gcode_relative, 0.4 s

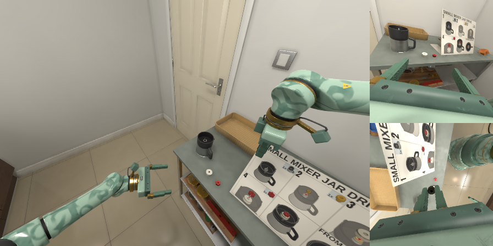R 399 -229 331, 1 0 -100, -85 52 -1, 18. L 399 101 110, 27 -94 -20, -96 -28 1, 110. Base. Head 3 40. Camera 124 5 670, 76 4 -64, 5 -100 0

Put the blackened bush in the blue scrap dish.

T1 G91 G1 X0.0 Y0.0 Z0.0 A0.0 B0.0 C0.0 S0.5
M100 (base) -36.0 -50.0 6.4
